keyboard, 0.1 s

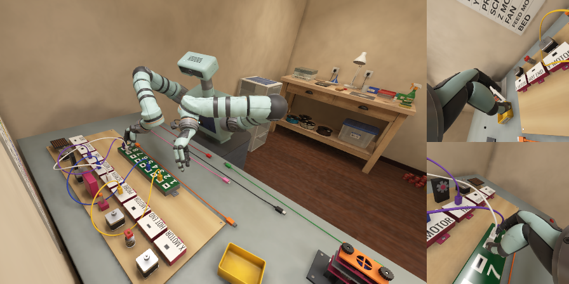R -323 499 725, -23 94 -25, -74 0 67, 14, tips 14 21 104, 13 57 105, 6 38 55. L -45 386 482, 25 90 -35, 29 28 92, 18, tips 13 -18 104, 13 -60 106, 6 -37 62. Base. Camera 565, 6 51 86, 99 -12 0

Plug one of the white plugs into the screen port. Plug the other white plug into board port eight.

R> r4 l1 x1 middle -1 0 1
